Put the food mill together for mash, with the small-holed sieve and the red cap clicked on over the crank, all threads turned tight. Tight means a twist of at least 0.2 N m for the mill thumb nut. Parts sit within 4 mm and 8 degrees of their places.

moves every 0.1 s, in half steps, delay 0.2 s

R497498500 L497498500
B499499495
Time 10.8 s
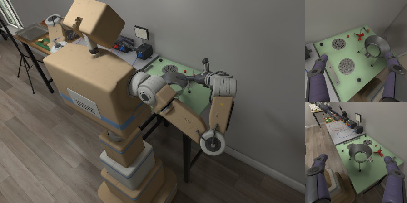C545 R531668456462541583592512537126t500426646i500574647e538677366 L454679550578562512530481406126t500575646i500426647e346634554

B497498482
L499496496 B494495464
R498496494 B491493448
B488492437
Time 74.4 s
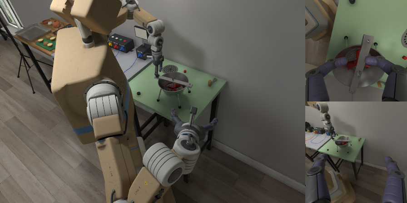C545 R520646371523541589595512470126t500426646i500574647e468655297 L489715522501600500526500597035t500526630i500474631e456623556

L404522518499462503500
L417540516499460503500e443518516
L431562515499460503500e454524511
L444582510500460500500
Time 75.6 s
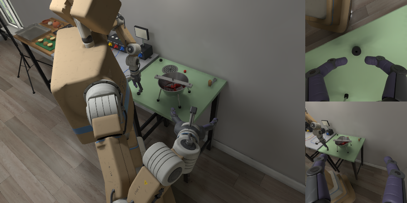C545 R520646371523541588595512470126t500426646i500574647e469655297 L450751530500600500451500587035t500526630i500474631e429641564

hold
hold
hold
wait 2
L501498497
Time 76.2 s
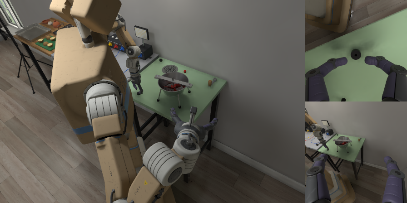C545 R520646371523541588595512470126t500426646i500574647e469655297 L449755530500600500448500585035t500526630i500474631e430643563

hold
hold
L498498501
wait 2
L499504498
L499510498
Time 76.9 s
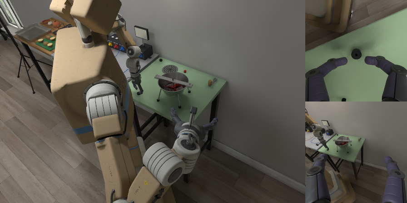C545 R520646371523541588595512470126t500426646i500574647e469655297 L450755530500600500448500585035t500526630i500474631e430643563

L497520499e513510494
L497524499
L498522501
L498516501
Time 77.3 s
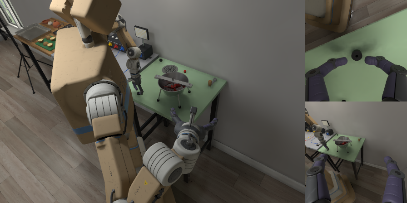C545 R520646371523541588595512470126t500426646i500574647e469655297 L450757530500600500448500585035t500526630i500474631e431645562

L497508499
hold
hold
hold
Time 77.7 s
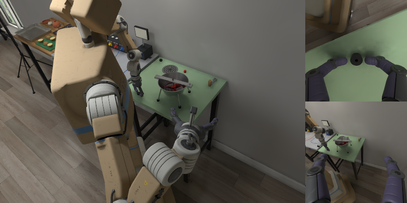C545 R520646371523541588595512470126t500426646i500574647e469655297 L450761530500600500448500585035t500526630i500474631e433647561

L498498501499500498500t500495500i500505500
hold
L497498499i500505500
Lt500498500i500505500
Lt500498500i500505500
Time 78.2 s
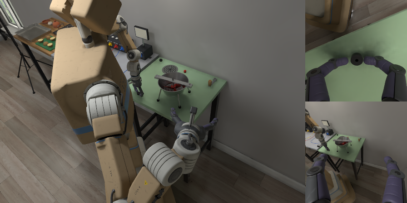C545 R520646371523541588595512470126t500426646i500574647e469655297 L450761530500600500448500585028t500522630i500477631e432647561

Lt500498500i500505500
Lt500496497i500510495
Lt500489492i500520487
Lt500483488i500527480
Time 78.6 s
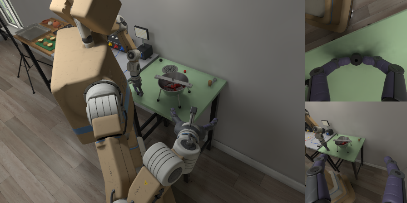C545 R520646371523541588595512470126t500426646i500574647e469655297 L450761530500600500448500585023t500520631i500481631e432647561

Lt500484490i500525483
Lt500482490i500527482
hold
hold
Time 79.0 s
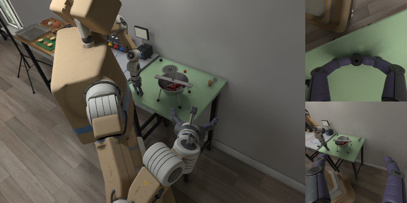C545 R520646371523541588595512470126t500426646i500574647e469655297 L450761530500600500448500585020t500519629i500483630e432647561

hold
L498492501
L498486501
L503472501502496499500
L507456500500492500500
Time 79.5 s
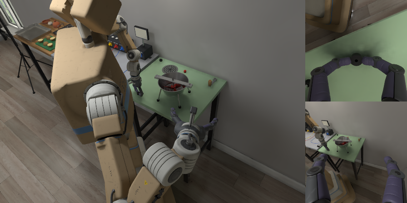C545 R520646371523541588595512470126t500426646i500574647e469655297 L450761530500600500448500585020t500519629i500483630e432647561

L512434500500488500500
L520418501500482500500
L527404501500474500500
L533396502500470500500e504450509
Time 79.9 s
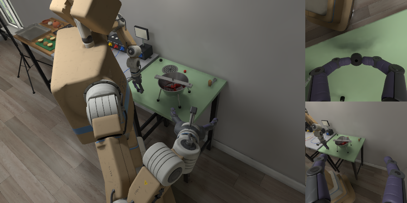C545 R520646371523541588595512470126t500426646i500574647e469655297 L451752530501600500444500583020t500519629i500483630e430642563

L533394502501468502500e508452509
L537394502499466503500e515454505
L545406504499466503500e524460501
L558422505500466500500e537464495
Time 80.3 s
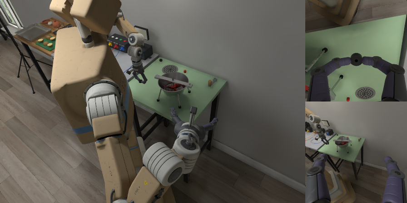C545 R520646371523541588595512470126t500426646i500574647e468655297 L458732530501600500429501570020t500519629i500483630e429632566

L572446503500468500500
L580466502501470502500
L579490503501474502500
L569506503500478500500
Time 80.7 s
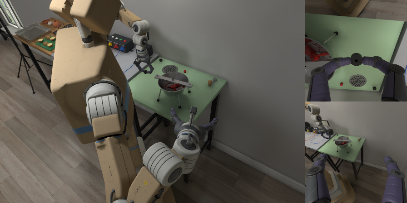C545 R520646371523541588595512470126t500426646i500574647e468655297 L470716531501600500414501551020t500519629i500483630e435625565

L545518504500486500500
L527520504499488498500
L510512501501484497500
L500504500502474499500
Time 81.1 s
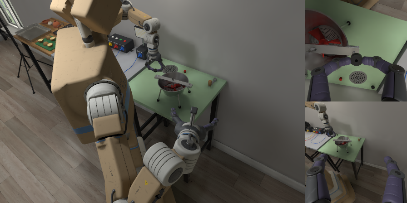C545 R521646371523541588595512470126t500426646i500574647e468655297 L484717532500600500407500537020t500519629i500483630e446625561

L498500501500456500500
L498500501499442498500
L498500501499446498500e500498500
L497498502500460500500
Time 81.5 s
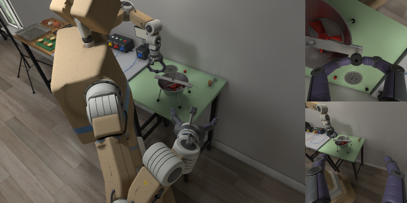C545 R520646371523541588595512470126t500426646i500574647e468655297 L486719532500600500402500518020t500519629i500483630e447627560

L498498501500478500500
L497498499
hold
hold
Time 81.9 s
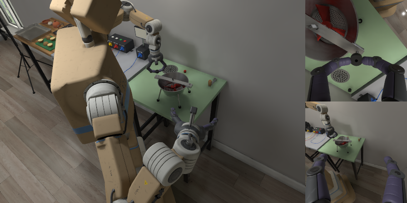C545 R520646371523541588595512470126t500426646i500574647e468655297 L486719532500600500401500488020t500519629i500483630e447627561

hold
hold
hold
L496498501
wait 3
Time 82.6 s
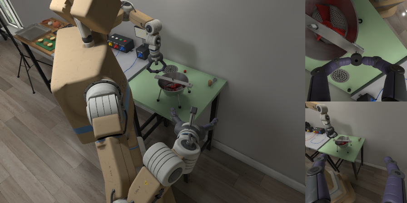C545 R520646371523541588595512470126t500426646i500574647e468655297 L486719532500600500401500488020t500519629i500483630e447627561

L497500499
L497502499
L497504499
L499508498
L499510498
L497510499
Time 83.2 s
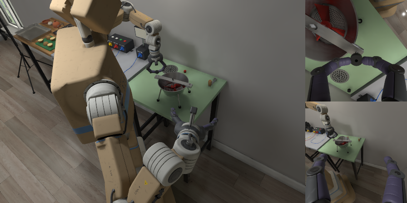C545 R520646371523541588595512470126t500426646i500574647e468655297 L486720532500600500401500488020t500519629i500483630e447627561

L498510501
L498510501
L497510499
L497508499t500483490i500528480
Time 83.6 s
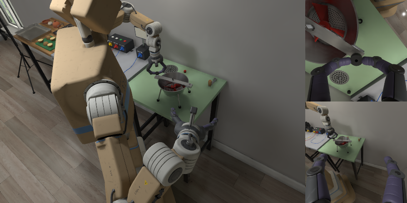C545 R520646371523541588595512470126t500426646i500574647e468655297 L486722532500600500401500488020t500519629i500483630e448628560

L497506499
L497504499
Lt500484491i500526482
Lt500483491
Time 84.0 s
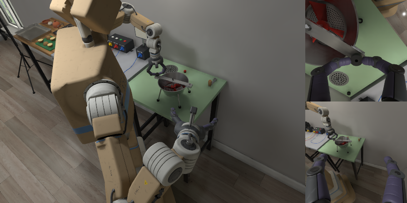C545 R520646371523541588595512470126t500426646i500574647e468655297 L486725532500600500401500488020t500519629i500483630e448630560

Lt500482490i500528481
hold
L497498499500502500500
L497500499500518500500
L499500498500540500500
L499500498500572500500t500484491i500526483
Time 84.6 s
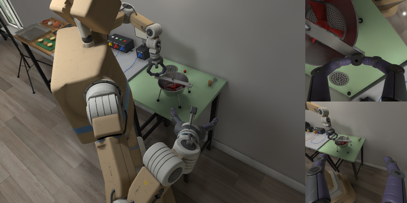C545 R520646371523541588595512470126t500426646i500574647e468655297 L486725532501600500401501490020t500519630i500483630e448630560

L498500497500600500500t500483490i500528481
L498500497502614499500e508492497
L496500498502618499500
L496500498500616500500
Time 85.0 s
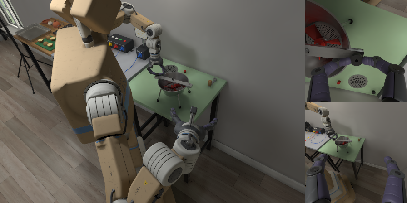C545 R520646371523541588595512470126t500426646i500574647e468655297 L486725532501600500410501544020t500519629i500483630e448629560

L496500498500614500500e509490496
L494500499502616499500
L494500499502618499500
L494500499503618501500
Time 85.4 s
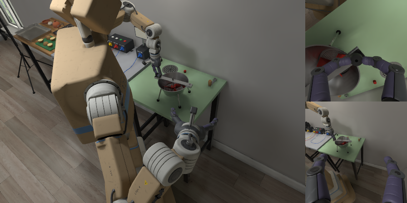C545 R520646371523541588595512470126t500426646i500574647e468655297 L486725532501600500470501595020t500519629i500483630e449627560

L494500499503616501500
L493500500501614502500e509488496
L494500502500618500500
L494500502502616499500
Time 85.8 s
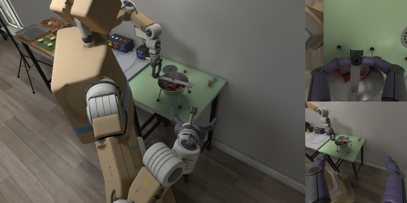C545 R520646371523541588595512470126t500426646i500574647e468655297 L485725531501600500550500587020t500519630i500483630e449626560

L494500502502616499500
L495500503503616501500e511486495
L497500502502614499500
Re502498499 L497500502502614499500e502502499
